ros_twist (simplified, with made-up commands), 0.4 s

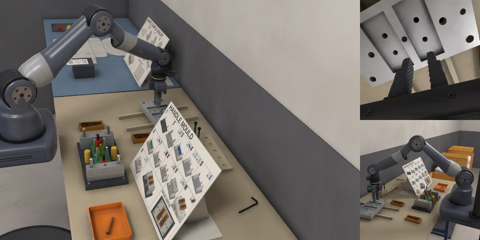R 620 187 92, -1 0 -100, -3 -100 0, 24. Base. Camera 159 -1294 899, 32 81 -49, 94 -32 7

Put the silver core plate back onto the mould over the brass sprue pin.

twist: {linear: {x: 0.061, y: 0.043, z: -0.015}, angular: {x: 0.00, y: -0.01, z: 0.31}}
gripper: {position: 0.024}
cmd_vel: {linear: {x: 0.000, y: 0.000}, angular: {z: 0.000}}
